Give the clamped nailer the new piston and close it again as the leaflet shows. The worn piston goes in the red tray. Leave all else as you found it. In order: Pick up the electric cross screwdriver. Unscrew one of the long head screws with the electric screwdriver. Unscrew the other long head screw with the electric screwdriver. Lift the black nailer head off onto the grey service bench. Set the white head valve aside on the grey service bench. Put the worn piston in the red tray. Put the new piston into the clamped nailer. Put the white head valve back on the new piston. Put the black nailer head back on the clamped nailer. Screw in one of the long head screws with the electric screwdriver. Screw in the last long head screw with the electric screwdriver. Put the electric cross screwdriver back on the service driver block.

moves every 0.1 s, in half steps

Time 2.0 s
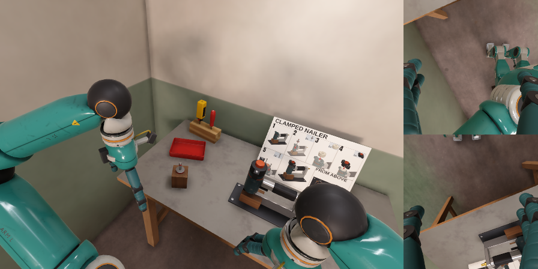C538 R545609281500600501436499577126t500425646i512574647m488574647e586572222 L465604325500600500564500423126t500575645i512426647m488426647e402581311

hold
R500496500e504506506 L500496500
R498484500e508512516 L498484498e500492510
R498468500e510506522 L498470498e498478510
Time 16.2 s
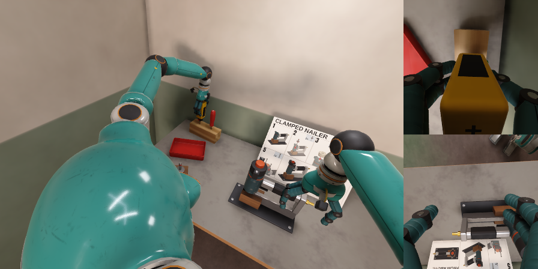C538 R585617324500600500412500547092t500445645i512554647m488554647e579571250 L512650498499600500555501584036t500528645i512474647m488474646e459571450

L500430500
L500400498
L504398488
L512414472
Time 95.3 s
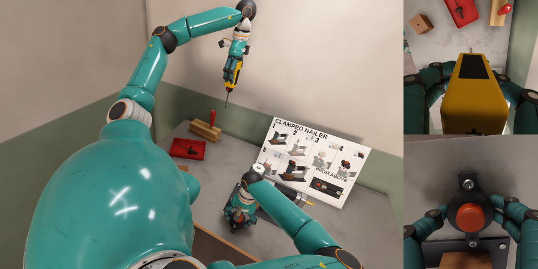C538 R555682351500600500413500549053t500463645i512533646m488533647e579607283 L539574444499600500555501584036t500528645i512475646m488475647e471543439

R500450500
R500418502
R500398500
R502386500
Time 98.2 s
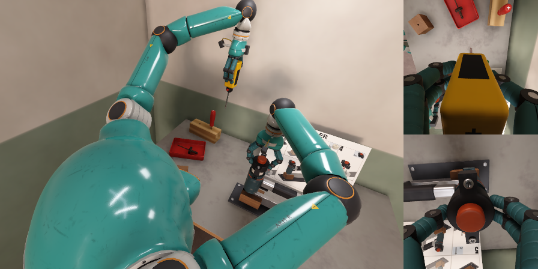C538 R570629380500600502412499548053t500463645i512533646m488533647e571577304 L539574444499600500555501584036t500528645i512475646m488475647e471543439

R498514500
R500508500
R500504500
hold
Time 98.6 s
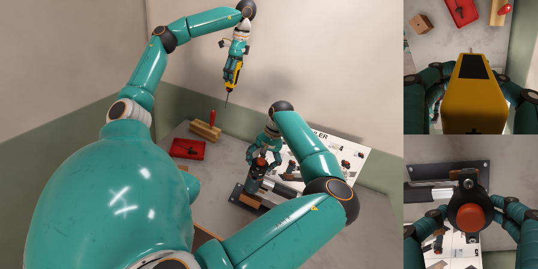C538 R570630380500600502412499548053t500463645i512533646m488533647e572579304 L539574444499600500555501584036t500528645i512475646m488475647e471543439

hold
hold
R500508500
R500516500
R500520498
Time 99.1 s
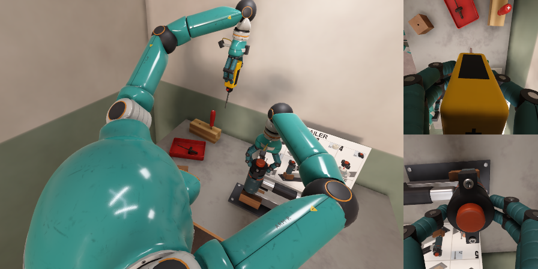C538 R570633380500600502412499548053t500463645i512533646m488533647e572580304 L539574444499600500555501584036t500528645i512475646m488475647e471543439

R500516500
R500508500
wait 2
Rt500519496i500485497m500484497
R500500500t500506499i500495499m500495499
Rt500499500i500501500m500501500
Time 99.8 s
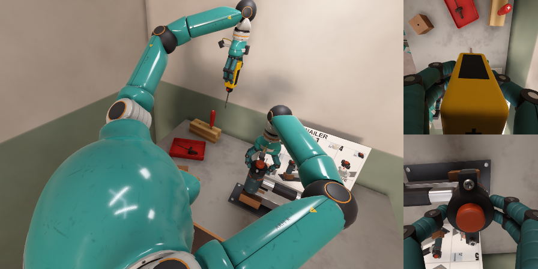C538 R570634380500600502412499548055t500462645i512533647m488534647e572581304 L539574444499600500555501584036t500528645i512475646m488475647e471543439

Rt500498500i500502500m500502500
Rt500497500i500503500m500503500
Rt500496500i500504500m500504500
Rt500489500i500513500m500512500
Rt500492500
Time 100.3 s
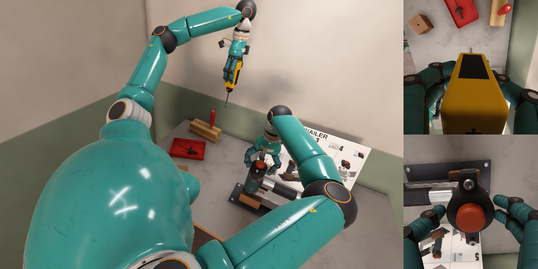C538 R570634380500600502412499548071t500454645i512541647m488542647e572581304 L539574444499600500555501584036t500528645i512475646m488475647e471543439

Rt500495500i500509500m500508500
Ri500503500 Lt500475490i500518495
R500496498t500497500i500504500m500504500
R500480498
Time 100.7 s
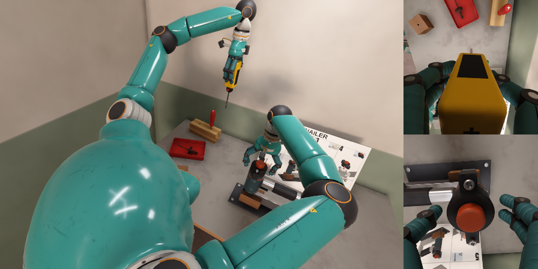C538 R570634380500600502412499548081t500451645i512548647m488548647e572581304 L539574444499600500555501584036t500527645i512474647m488474647e471543439

R500460500 L500498496
R500434498502500500500 L506502480500506500500
R500418492506496498500 L514506456500514500500
R500426478520488496500e520464448 L526510428500522500500
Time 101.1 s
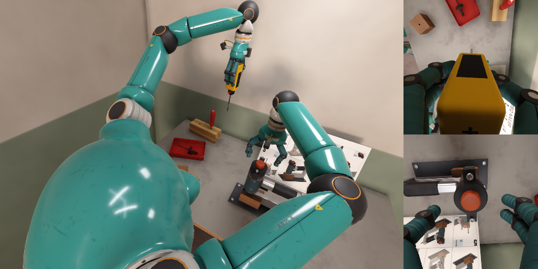C538 R570619379501600506411498545084t500449645i512550647m488550647e572575303 L541575438499600500560501580036t500527645i512474647m488474647e472543438

R500448462532480496500e536482408 L534514406500528500500
R502462450540474496500 L535516396500530500500
R502466448544472494500 L535514394500530500500
R500470448544472494500 L535516396500530500500
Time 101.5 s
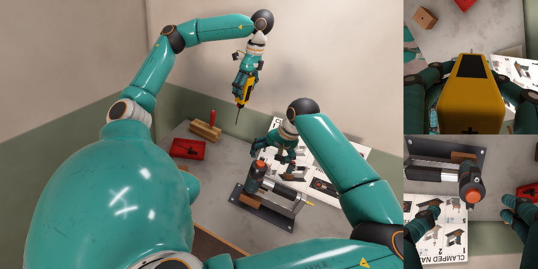C538 R570612371501595532405492529084t500449645i512550647m488550647e579574280 L548579418499600501575501567036t500527645i512474647m488474647e479541435

R500470450542472494500 L535516398498532500500e548488468
R500470450544472494500 L535516396498532500500e548488464
R500472448544472496500 L533516398500530500500e552490460
R502472448544470496500 L533516396500530500500e556496458
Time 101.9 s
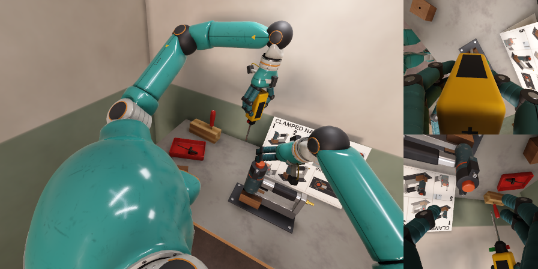C538 R570604359495577563400491502084t500449645i512550647m488550647e581582255 L556583394498600501589501545036t500527645i512474647m488474647e490539427

R502472452544470494500 L533514398498532498500e556496454
R502472456542474494500 L534514402498530500500e554496450
R502476460538478496500 L530516410500526500500
R502482470528482496500 L522510432500520500500
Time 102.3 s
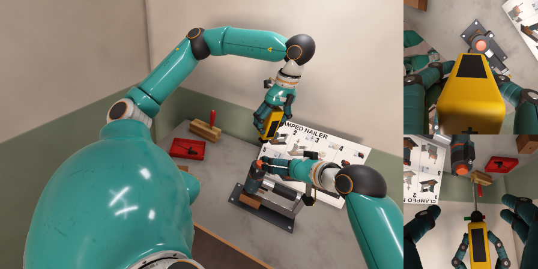C538 R571598350485557581402498483084t500449645i512550647m488550647e576592235 L563587373499600501597501526036t500527645i512474647m488474647e502538416

R500490482516488498500 L514506460500514498500
R500494494508494498500 L508502484
L502500496
L500498500498500500500
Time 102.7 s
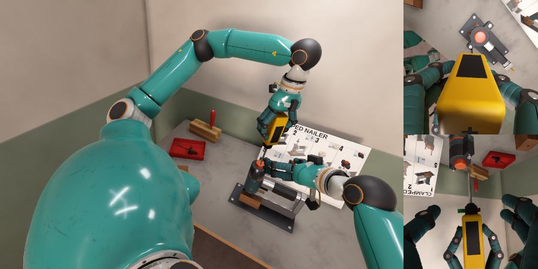C538 R571597349482552583402501478084t500449645i512550647m488550647e575595231 L565587370499600501598500522036t500527645i512474647m488474647e506539413

hold
R500502502
R496502516
R490500536
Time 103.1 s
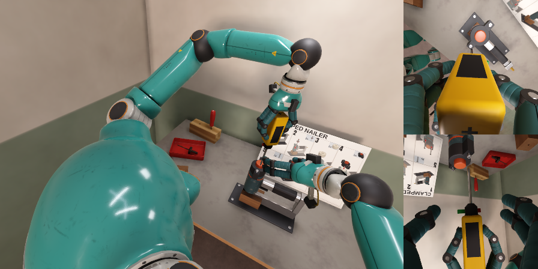C538 R570597350482552583402501478084t500449645i512550647m488550647e575595232 L565587370499600500598501521036t500527645i512474647m488474647e506539413

R486500562
R482500580e526494576
R482500574e520492570
R482500554500500500500e512492552
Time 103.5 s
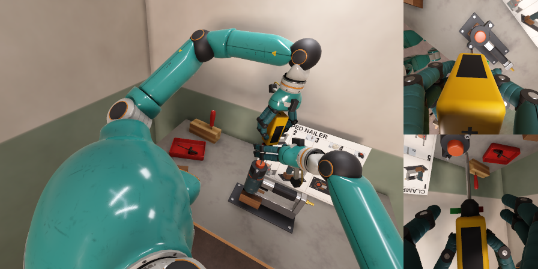C538 R567597365482552583402500478084t500449645i512550647m488550647e580595246 L565587370499600500598501521036t500527645i512474647m488474647e506539413

R480500526
R476500506
R476500496
R480500494
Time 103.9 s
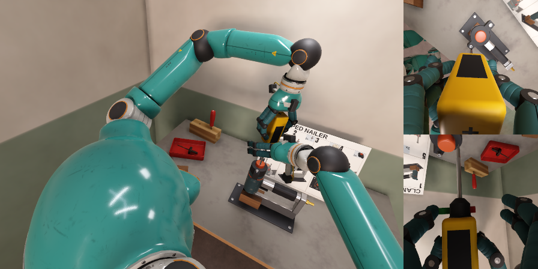C538 R562597368482552583402500478086t500447645i512550647m488550647e581594250 L565587370499600500598501521036t500527645i512474647m488474647e505539413

R486500496
R496500498t500504501
R514500500
R526500498
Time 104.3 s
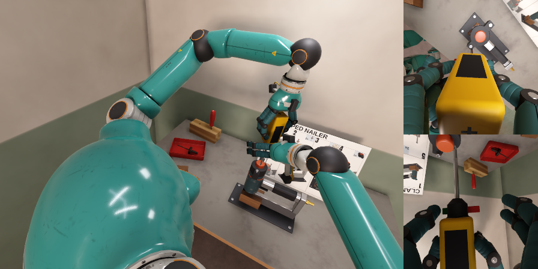C538 R563597367482552583402500478084t500449646i512550647m488550647e580594249 L565587370499600500598501521036t500527645i512474647m488474647e506539413

R530500476
R526500448
R524498428t500499500
R522498422
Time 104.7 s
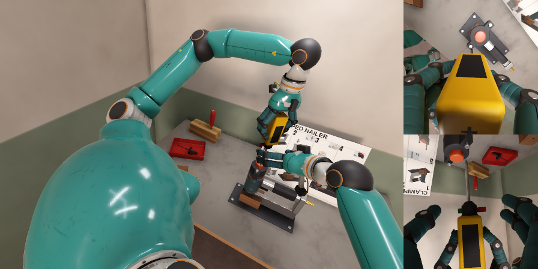C538 R568597358482552583402500478084t500449646i512550647m488550647e578595240 L565587370499600500598501521036t500527645i512474647m488474647e505539413

R518500438
R510500462e484496462
R504500484e492494482
hold
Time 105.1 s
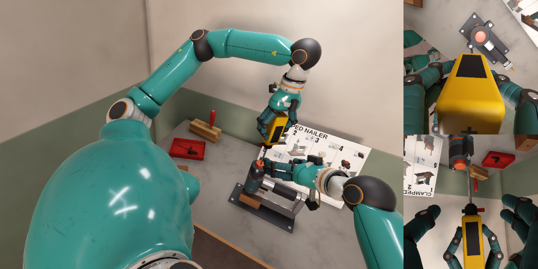C538 R570597349482552583402501478084t500449646i512550647m488550647e574595231 L565587370499600500598501521036t500527645i512474647m488474647e505539413

hold
hold
L500512500500500502500
L500528500500500504500
L500530502
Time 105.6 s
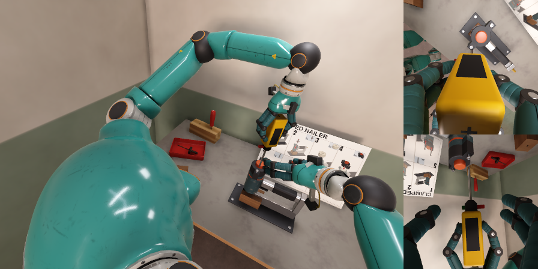C538 R570597349482552583402500478084t500449646i512550647m488550647e574595231 L565591370498600500598502521036t500527645i512474647m488474647e506540414

L502522500
L500518500
L498518500t500477492i500520494m500520494
L500516500
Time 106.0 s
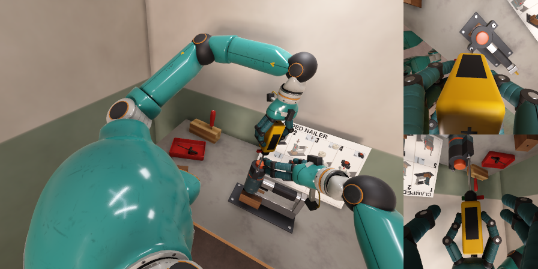C538 R570597349482552583402500478084t500449646i512550647m488550647e574595231 L565595370498600500598502521036t500527645i512474647m488474647e507542415

L500516500
L500516502
hold
L500516504500500502500
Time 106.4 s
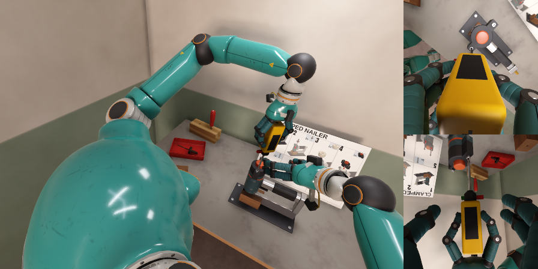C538 R570597349482552583402500478084t500449646i512550647m488550647e574595231 L565595370498600500598502521036t500527645i512474647m488474647e507542415

hold
L500514502
hold
R502498500 L500514502
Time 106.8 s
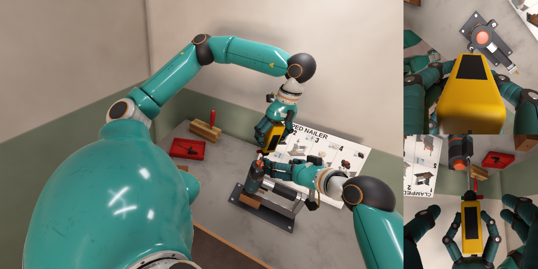C538 R570597349482552583402500478084t500449646i512550647m488550647e574595231 L565596370498600500598502522036t500527645i512474647m488474647e507542415

L500516502
hold
hold
hold
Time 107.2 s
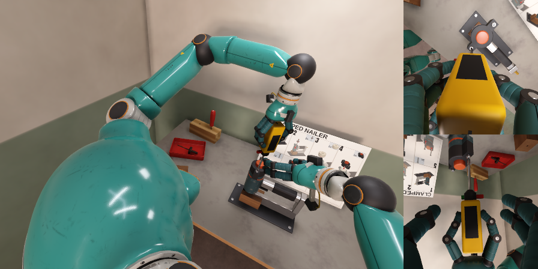C538 R570597348482552583402500478084t500449646i512550647m488550647e574595231 L565596370498600500598502522036t500527645i512474647m488474647e507542415

L500516502
hold
hold
hold
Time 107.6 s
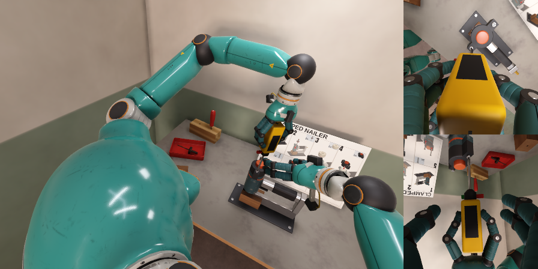C538 R570597349482552583402500478084t500449646i512550647m488550647e574595231 L565596370498600500598502522036t500527645i512474647m488474647e507542415

L500516502
hold
hold
L500516504
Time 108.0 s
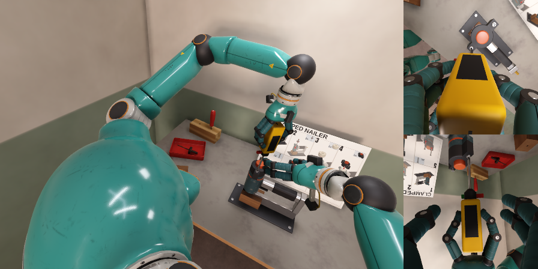C538 R570597349482552583402500478084t500449646i512550647m488550647e574595231 L565596370498600500598502522036t500527645i512474647m488474647e507542415

hold
hold
L500516502
hold
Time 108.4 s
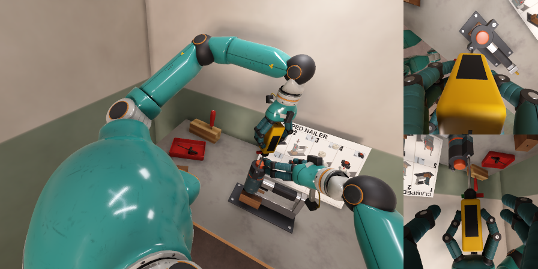C538 R570597349482552583402500478084t500449646i512550647m488550647e574595231 L565596370498600500598502522036t500527645i512474647m488474647e507542415

L500516502
hold
hold
L500516502
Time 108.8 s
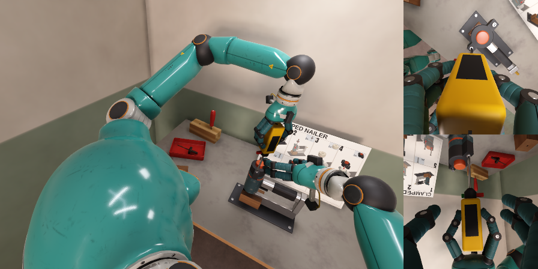C538 R570597349482552583402500478084t500449646i512550647m488550647e574595231 L565597370498600500598502522036t500527645i512474647m488474647e507542415

L500516502
hold
hold
hold
